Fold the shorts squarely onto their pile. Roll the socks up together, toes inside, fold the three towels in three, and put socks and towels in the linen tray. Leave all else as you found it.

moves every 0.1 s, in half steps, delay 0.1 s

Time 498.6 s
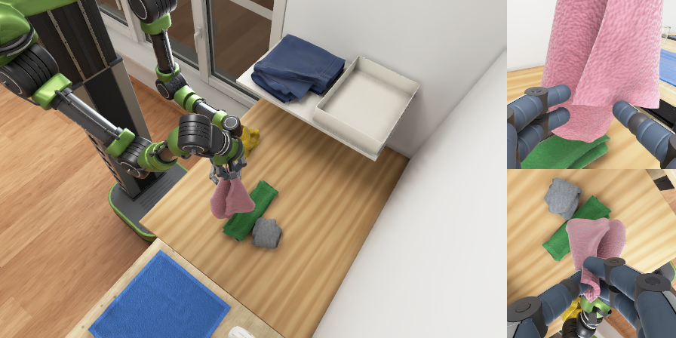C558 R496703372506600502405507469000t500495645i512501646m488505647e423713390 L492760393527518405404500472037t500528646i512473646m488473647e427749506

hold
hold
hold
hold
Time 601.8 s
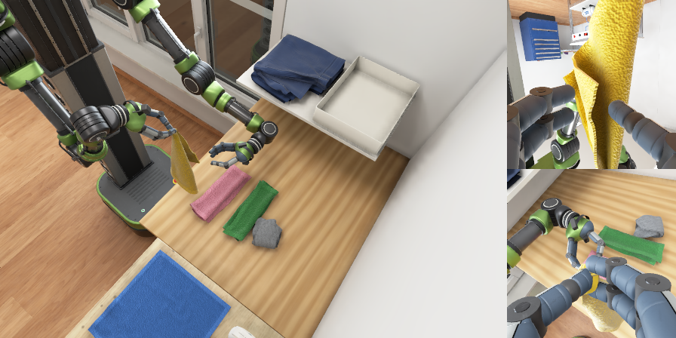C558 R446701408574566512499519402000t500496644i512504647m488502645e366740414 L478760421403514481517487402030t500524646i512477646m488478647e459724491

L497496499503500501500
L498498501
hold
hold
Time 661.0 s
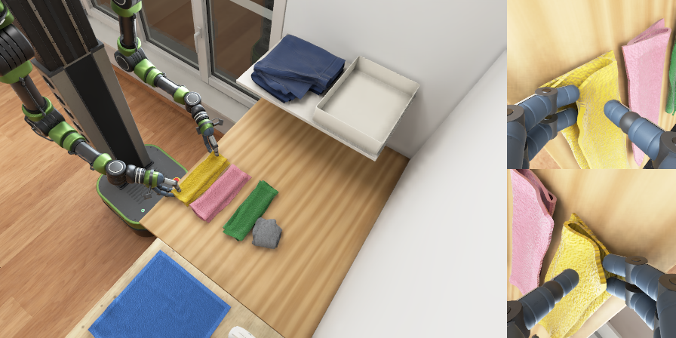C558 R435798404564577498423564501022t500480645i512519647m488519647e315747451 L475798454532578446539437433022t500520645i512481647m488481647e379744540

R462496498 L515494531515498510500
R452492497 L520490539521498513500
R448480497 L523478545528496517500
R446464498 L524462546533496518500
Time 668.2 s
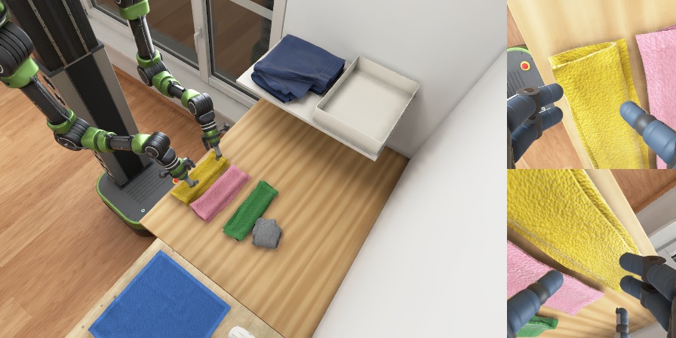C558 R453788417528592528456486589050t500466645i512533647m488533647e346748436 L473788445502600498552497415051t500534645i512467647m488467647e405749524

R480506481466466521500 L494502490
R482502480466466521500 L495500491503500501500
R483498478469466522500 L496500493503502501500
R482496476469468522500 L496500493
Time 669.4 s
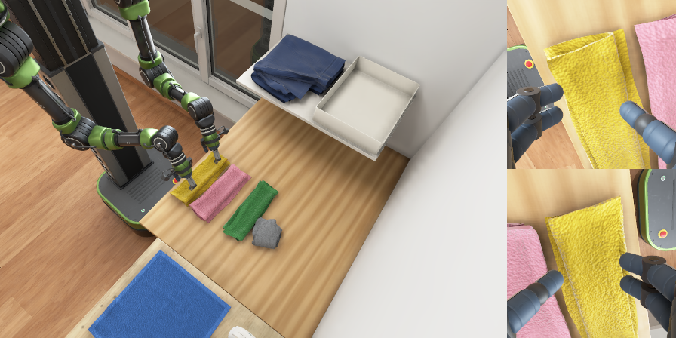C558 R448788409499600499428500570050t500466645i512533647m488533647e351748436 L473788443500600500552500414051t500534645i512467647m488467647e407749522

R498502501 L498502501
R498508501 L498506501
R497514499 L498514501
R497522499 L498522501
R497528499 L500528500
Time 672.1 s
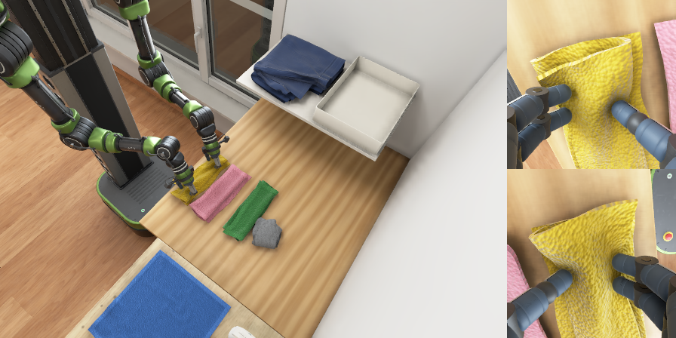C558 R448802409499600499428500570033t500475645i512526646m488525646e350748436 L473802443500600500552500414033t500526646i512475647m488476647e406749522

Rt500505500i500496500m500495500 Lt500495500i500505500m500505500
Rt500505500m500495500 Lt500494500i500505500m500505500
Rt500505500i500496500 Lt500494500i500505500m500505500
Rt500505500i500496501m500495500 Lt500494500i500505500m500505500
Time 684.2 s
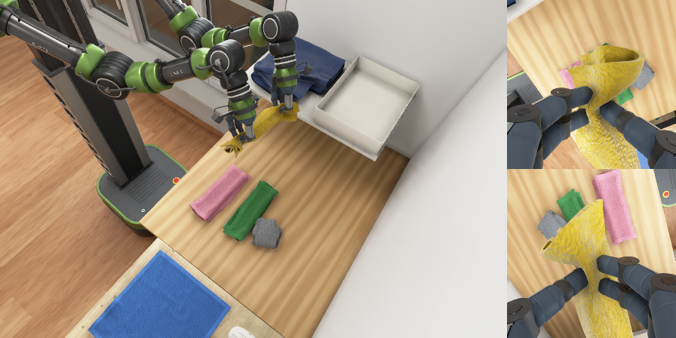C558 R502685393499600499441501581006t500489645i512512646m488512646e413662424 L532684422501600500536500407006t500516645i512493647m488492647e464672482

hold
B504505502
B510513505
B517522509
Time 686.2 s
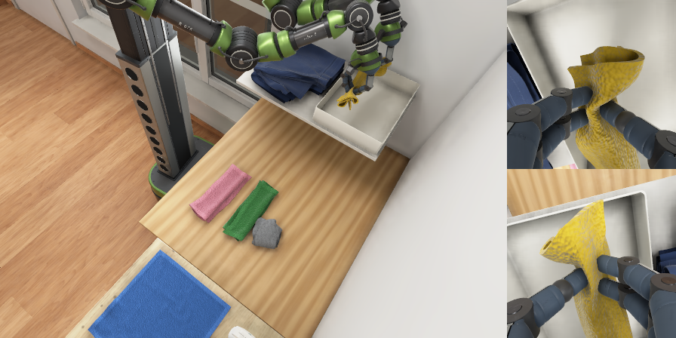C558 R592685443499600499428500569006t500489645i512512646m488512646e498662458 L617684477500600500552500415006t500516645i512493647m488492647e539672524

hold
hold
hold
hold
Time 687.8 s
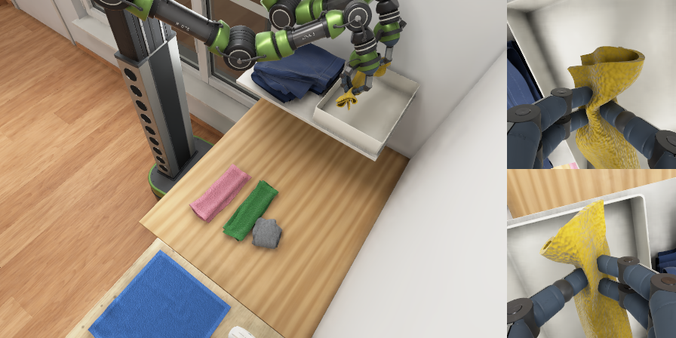C558 R592685443500600499428500569006t500489645i512512646m488512646e499662458 L616684477500600500552500415006t500516645i512493647m488492647e539672524

hold
hold
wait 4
R498504501 L498504501
R503512503 L503512503
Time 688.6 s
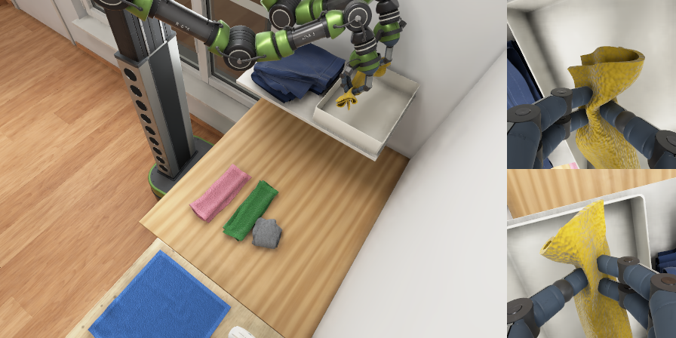C558 R592685443500600499428500570006t500489645i512512646m488512646e499662458 L617684477500600500552500415006t500516645i512493647m488492647e539672524

R508524506 L510524505
R513532506 L513532506
R513540506 L513538506
R510542505 L510542505
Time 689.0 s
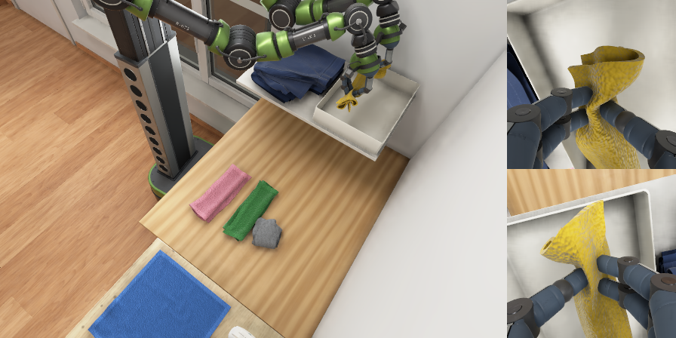C558 R594689444499600499428500570006t500489645i512512646m488512646e499661458 L619689478500600500552500414006t500516645i512493647m488492647e539673525

R505544502 L508544504
R500544500 L503544501
R497546497 L499544498
R497544497 L499544498
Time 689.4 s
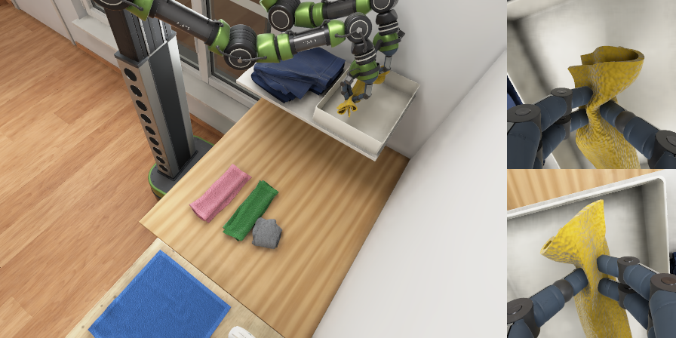C558 R596697445499600499428500569006t500489645i512512646m488512646e499662459 L621696479500600500552500415006t500516645i512493647m488492647e538675526

R497546497 L497546499
R497546497 L497544499
R497546497 L497546499
R496546499 L497544499
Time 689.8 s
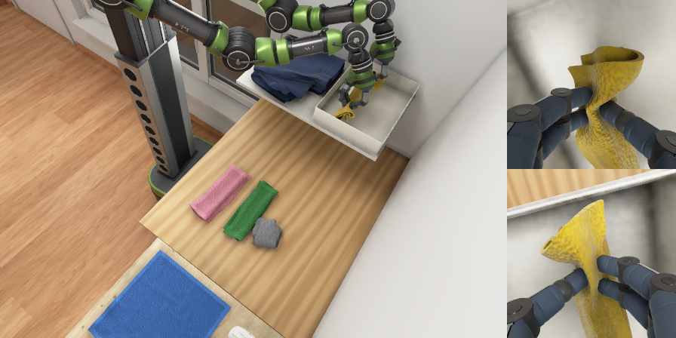C558 R596705444499600499428500569006t500489645i512512646m488512646e498664458 L621704478500600500552500415006t500516645i512493647m488492647e536677527

R494544500 L494544500
R491544503 L491544503
R485542505 L487542506
R482540508 L484540510
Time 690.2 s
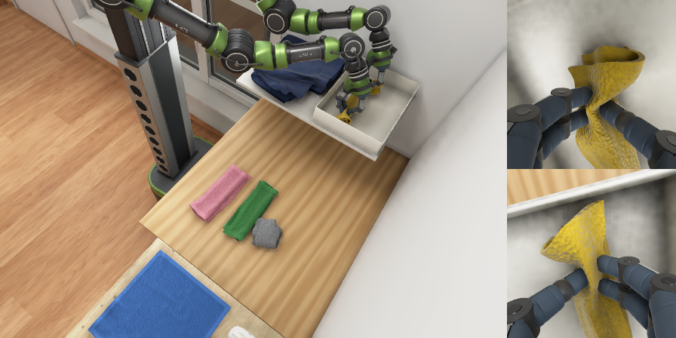C558 R596713445499600499428500569006t500489645i512512646m488512646e496666459 L620712479500600500552500415006t500516645i512493647m488492647e534679528

R484534508 L484534510
R487526505 L487526506
R490518501
L496510499
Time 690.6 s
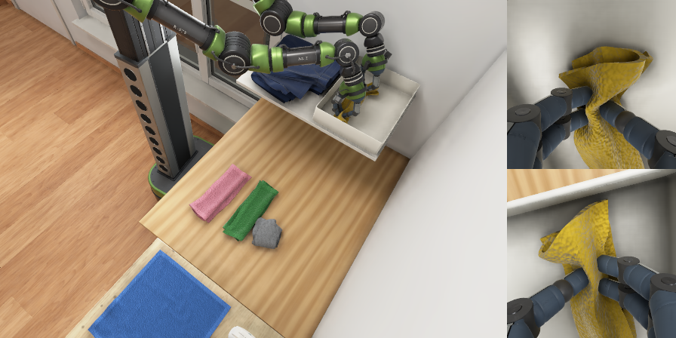C558 R594718446500600499428501569005t500490645i512512646m488512646e494668459 L619718480500600500552500415006t500515645i512493647m488492647e531682529

hold
L497504499
hold
R496506499
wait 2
Rt500510495i500492497m500493497 Lt500488495i500508496m500511495
Rt500497499i500503499m500504499 Lt500500498i500495499m500497498
Rt500482501i500516501m500516501 Lt500514500i500480500m500481500
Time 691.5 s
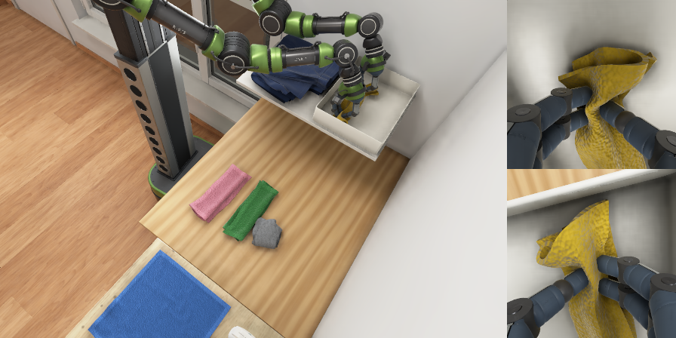C558 R594718446500600499428501569006t500489644i512512646m488512646e494668459 L618718480501600500552500415006t500515645i512492647m488492647e532682529

Rt500477501i500520500m500520501 Lt500519501i500475500m500476500
Rt500476501i500520500m500520501 L497502499500502500500t500520501i500475500m500475499
R495502498500502500500t500483500i500516500m500517500 Lt500516501i500487500m500486500
Rt500495500i500512500m500513500 Lt500511500i500495500m500495500
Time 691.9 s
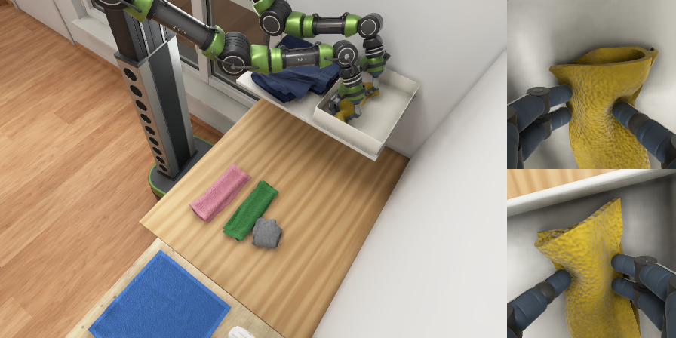C558 R594719446500600499428500569046t500467645i512531646m488530646e494668459 L619719480500600500552500414047t500533645i512468647m488469647e531682529

Rt500501500i500508500m500510500 Lt500507500i500501500
Li500501500
Ri500502501m500504501 Lt500501500m500501500
Ri500500501m500502501 Lt500499501
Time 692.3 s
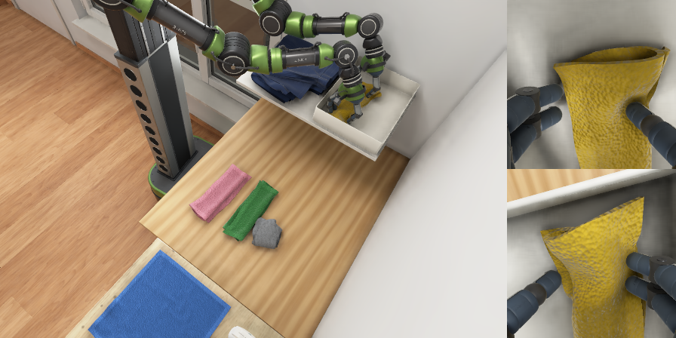C558 R594719446500600499429500570057t500465645i512539647m488539646e494668459 L618719480501600500551500414056t500540645i512467647m488466647e531682529

Ri500498501m500500502 Lt500497501
Ri500497500m500499501 Lt500497501
Ri500496500m500498501 Lt500496500
Ri500495500m500497500 Lt500496500
Ri500495500m500497500 Lt500496500
Ri500495500m500496500 Lt500496500
Ri500495500
Ri500495500m500496501
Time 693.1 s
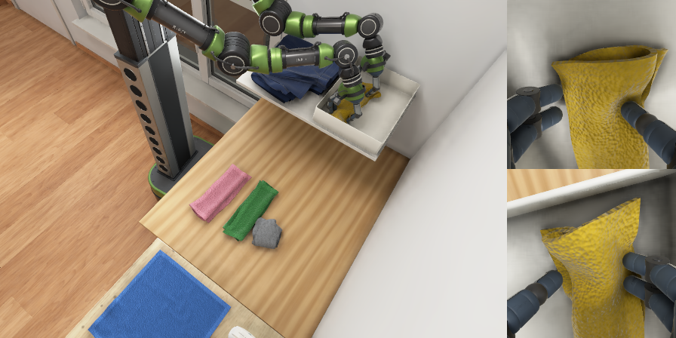C558 R594719446500600499429500570053t500465645i512535647m488535647e494668459 L618719480501600500551499414051t500535646i512467647m488466647e531682529

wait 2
Rm500498500 Lt500499499
R497500499 L496498501
R496494499 L496492501
R496484499 L496482499
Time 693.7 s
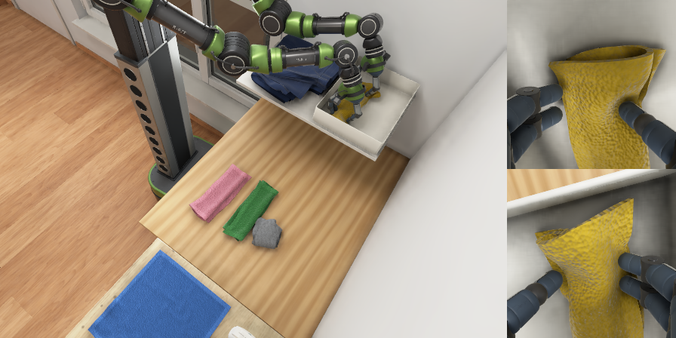C558 R594719446500600499429500570050t500465645i512532647m488532647e494668459 L618719480501600500551500414050t500533645i512467647m488467647e531682529

R496474499i500499500 L496472499
R496464499i500500499 L496462499t500501501
R496458499i500502500m500501500 L496458499
R494456500 L496456499
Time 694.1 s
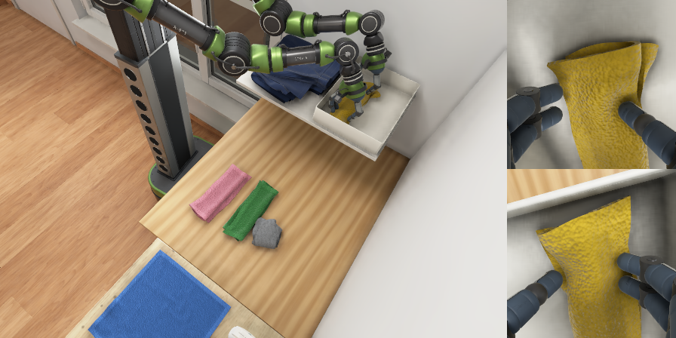C558 R594715446500600499429500570049t500465645i512531646m488531647e494668459 L618714480500600500551500414050t500533645i512467647m488467647e532681529

R496456501 L494456500
R496456499m500501500 L495458498
R497456499 L495456498
R496460499 L495458498
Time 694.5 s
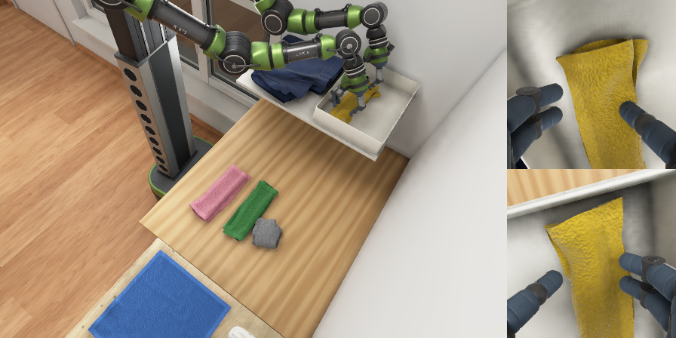C558 R594708446500600499429500570050t500465645i512533647m488532647e495667459 L618707480501600500551500414050t500534646i512467647m488467647e534680528

R496464499 L495464498
R496474499 L495474498
R496484499 L495484498
hold
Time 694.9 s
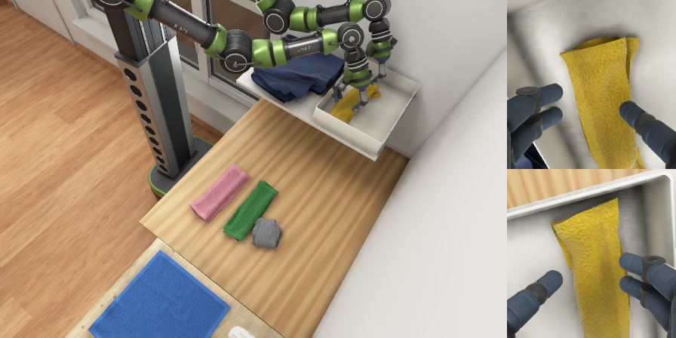C558 R594703446500600499429500570050t500465645i512533647m488533647e496666459 L618702480501600500551500414050t500534646i512467647m488467647e535678528

hold
hold
R496502499t500501501i500498500m500498500 L497504499t500498500i500502500m500502500
R496510499t500505501i500495500m500495500 L499510498
R494520500 L501518497t500492498i500505499m500506499
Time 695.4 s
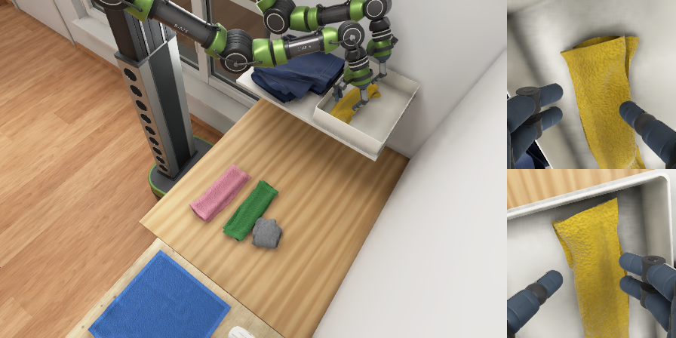C558 R594702446500600499429500570049t500466645i512532647m488532647e496666459 L618702480500600500551500414049t500533646i512467647m488467647e535678528

R492526501t500501500i500499500m500499500 L503526497t500498500i500501500m500502500
R492530503t500505499i500495499m500495499 L503530497t500492498i500506499m500506499
R492532503t500502500i500499500m500499500 L503532497t500501500i500501500m500501500
R492532503t500502500 L503532497t500501500
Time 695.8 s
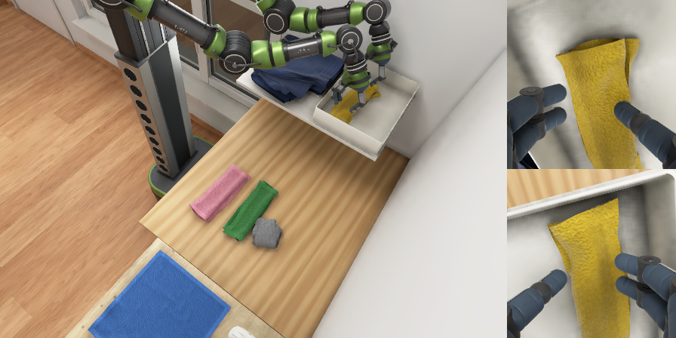C558 R593707447500600499429500570040t500470646i512528646m488528647e495668460 L619707479500600500551500414039t500527645i512471646m488472646e534679528

R492534501 L503532497i500499501
R494534500 L501532497t500502501
R494532500 L499532498m500499500
R496532499 L497534499
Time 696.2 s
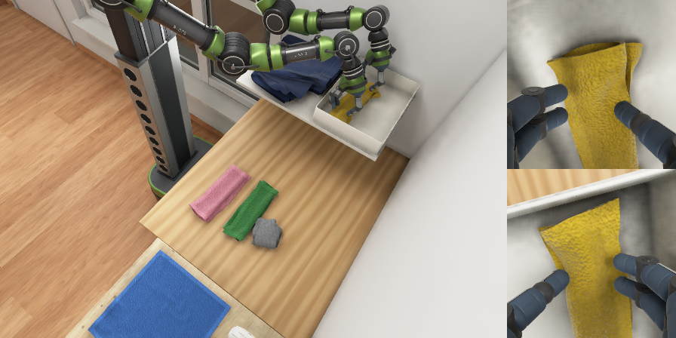C558 R593713447499600499429500570039t500471646i512528647m488527647e494669460 L620712479500600500551500414042t500530645i512471647m488472646e534679528

R496532499 L497532499
R496528499 L497528499
R496522499 L497520499
L496512499
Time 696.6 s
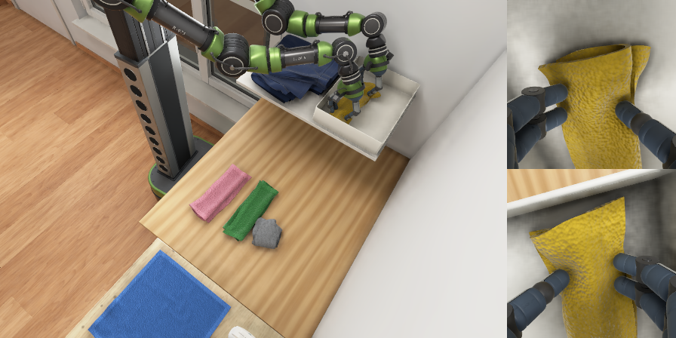C558 R593719447500600499429500570039t500471646i512528647m488527647e493670460 L620718479500600500551500414042t500530646i512471647m488471646e533680528

hold
Rm500501500
hold
Ri500501500
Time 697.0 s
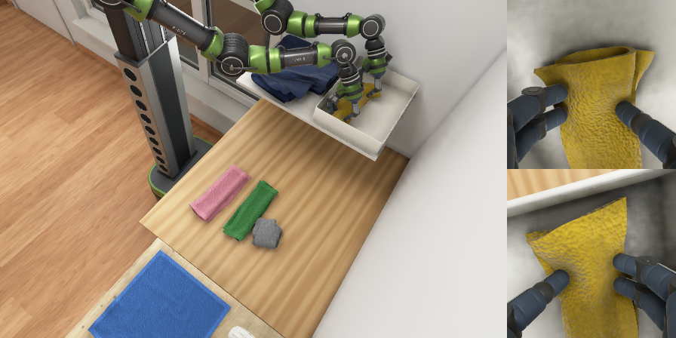C558 R593719447500600499429500570039t500471646i512527646m488527646e493670460 L620719479501600500551499414042t500530646i512471647m488471646e533680529

hold
Rt500505500i500495500m500496500 Lt500495500i500505500m500505500
hold
Rt500505500 Lt500495500i500506500
Rt500506500i500495500m500496500 Lt500495500i500506500m500505500
Rt500506500i500495500m500496501 Lt500495500i500506500
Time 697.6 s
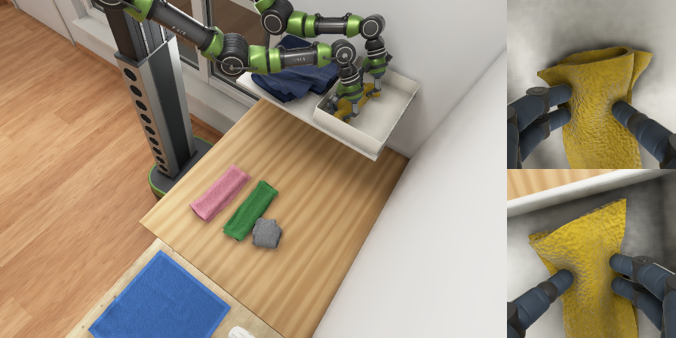C558 R592719447500600499429500570031t500476646i512524647m488524646e493670460 L620719479501600500551499414034t500526646i512475647m488475646e533680529

Rt500506500i500495500 Lt500495500i500506500m500505500
Rt500506500i500495500m500496501 Lt500495500i500506500m500505500
Rt500506500i500494500m500495500 Lt500494500i500506500m500505500
Rt500507499i500494499m500494499 Li500507499m500505500
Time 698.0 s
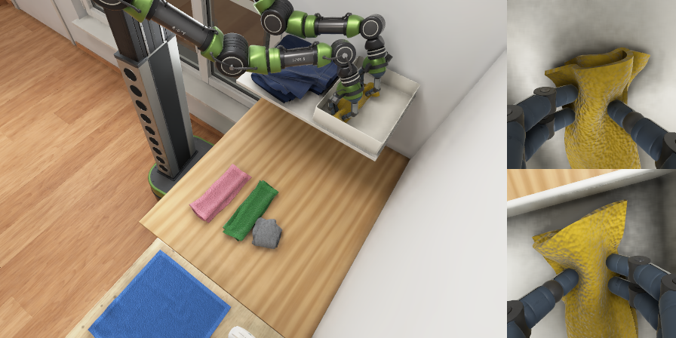C558 R592719447500600499429500570023t500481646i512521647m488521647e493670460 L620719479501600500551499414025t500522646i512481647m488480647e533680529

Rt500505499i500493499m500494499 Lt500494500i500507499m500505500
Rt500502499i500493499m500494500 Lt500499499i500507499m500506499
Ri500493499 Li500506499m500506499
Ri500498499m500494500 Li500506499m500506499
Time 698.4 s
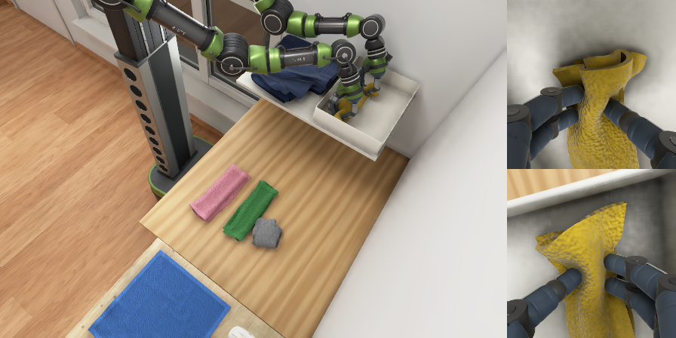C558 R592719447500600499429500570019t500482646i512518648m488518647e493670460 L620719479501600500551499414019t500521646i512486647m488484647e533680529

R497504497m500493499 Li500506500m500506500
Rm500493499 Lt500499500i500506500
Rt500504499i500497499m500497499 Li500507500m500506500
Rt500507498i500494499m500495498 Li500508499m500507499
Rt500510496i500491497m500493497 Lt500499500i500509499m500508499
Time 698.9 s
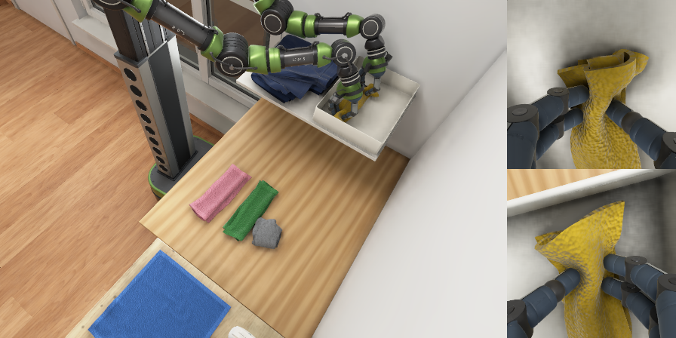C558 R592719447500600499429500570019t500482646i512519647m488516647e493670460 L620719479501600500551499414016t500522646i512491648m488488648e533680529

Rt500511496i500491497m500491497 Li500509499m500508499
Rm500492497 Li500508498m500508499
Li500504498m500508499
Lt500498499m500509498
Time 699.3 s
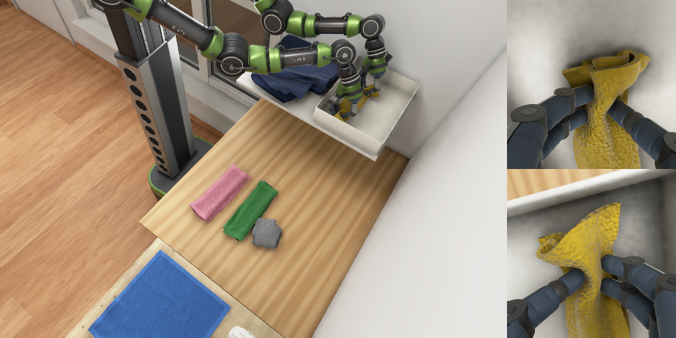C558 R592719447500600499429500570012t500486644i512516646m488514646e493670460 L620719479501600500551499414014t500524646i512494649m488492648e533680529

Lt500494498i500507497m500506497
Lt500491497i500510496m500507496
Lt500488496i500512495m500509495
hold
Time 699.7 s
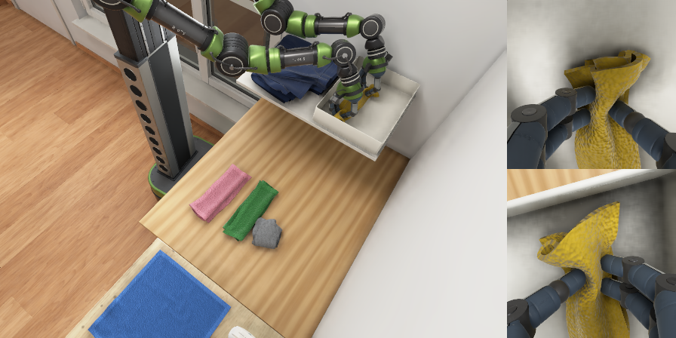C558 R593719447500600499429500570012t500486644i512516646m488514646e493670460 L620719479501600500551499414011t500523645i512496648m488494647e533680529

hold
Lt500489497
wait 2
R497498499 L497496499
R497492497 L497488499
R499482496 L499480498
R501474496 L499472498
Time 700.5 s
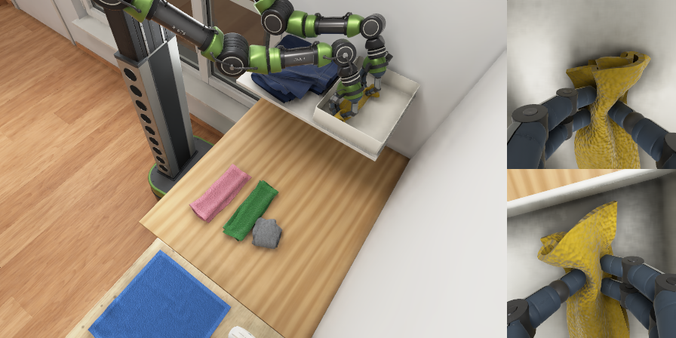C558 R593718447500600499429500570011t500486644i512515646m488514646e493670460 L620718479500600500551500414011t500523645i512496648m488494647e533680528

R504468494 L501468497
R504466492 L501466496
R507466491 L501466496
R509470488 L502468495
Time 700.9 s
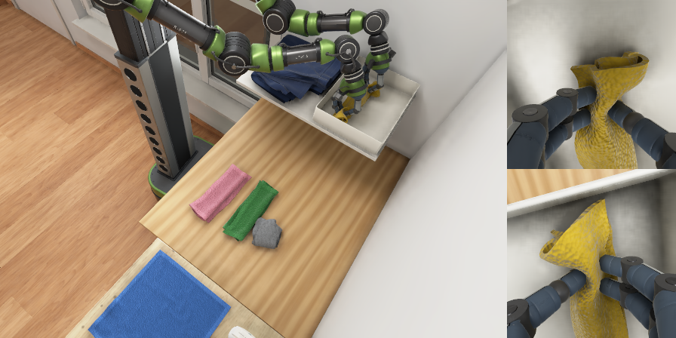C558 R594713446500600499429500570011t500486644i512515646m488513646e495668459 L621713478500600500551500414011t500523645i512496648m488494647e535678528

R512472487 L504470494
R514472487 L506474492
R512478487 L504478492
R507482491 L502482495
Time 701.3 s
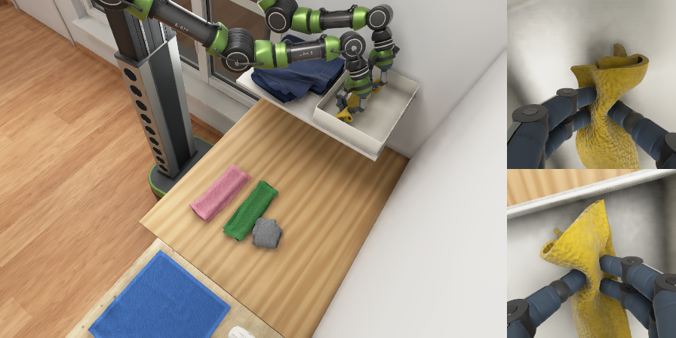C558 R597709444500600499429500570011t500486644i512515646m488513646e498663458 L623708477500600500551500414011t500523645i512496648m488494647e537676527

R502488493
L497492499
hold
hold
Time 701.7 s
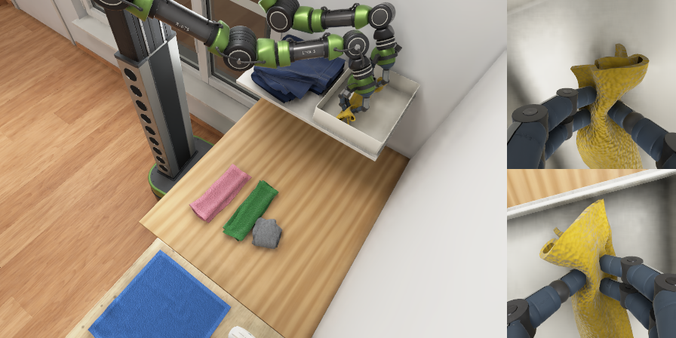C558 R598708443500600499429500570011t500486644i512515646m488513646e499662458 L623707477500600500551500414011t500523645i512496648m488494647e537675526

hold
R499502498 L499500498
R504506494 L501504496
R507512491 L502512495
R509518488 L502520495
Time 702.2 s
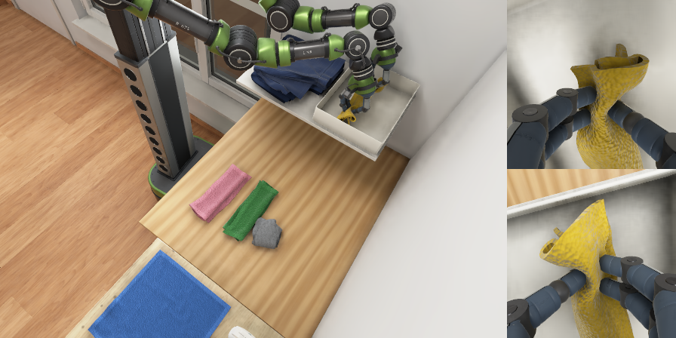C558 R599709442500600499429500570011t500486644i512515646m488513646e500660458 L624708476500600500551500414011t500523645i512496648m488494647e537675526

R502524493 L497524499
R493526498 L492526503
R484524508 L482524508
R475520513 L476518515
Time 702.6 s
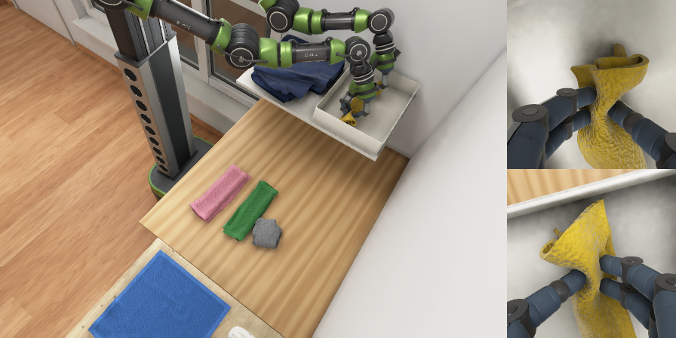C558 R599713442500600499429500570011t500486644i512515646m488513646e500660457 L623713477500600500551500414011t500523645i512496648m488494647e536676527

R471512519 L472512518
R469508519 L471508519
R472504518 L474504516
R477502512 L479502512
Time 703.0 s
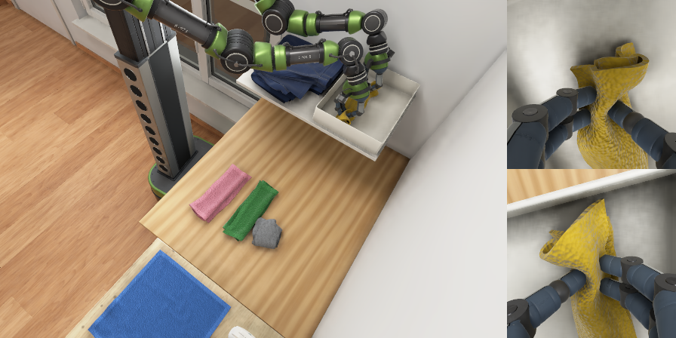C558 R595715445500600499429501570011t500486644i512515646m488513646e496666459 L619715480501600500551500414011t500523645i512496648m488494647e533681529

L486500507
hold
hold
hold
